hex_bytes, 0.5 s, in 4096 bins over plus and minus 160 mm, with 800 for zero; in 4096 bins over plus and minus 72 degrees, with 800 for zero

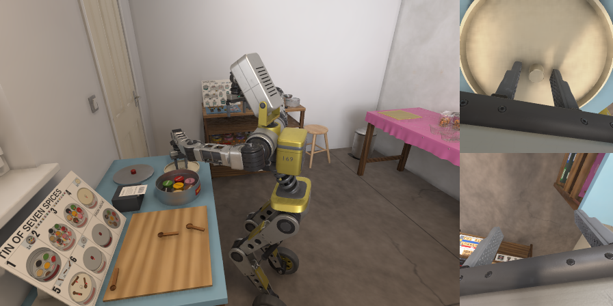R 27 430 1467, 0 100 0, -81 0 -59, 110. L -310 689 1256, 0 100 0, 91 0 41, 45. Base. Camera 1508, -2 43 90, 100 4 0

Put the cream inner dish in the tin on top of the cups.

8008008008008008000007FF801806800800800FFB800800800
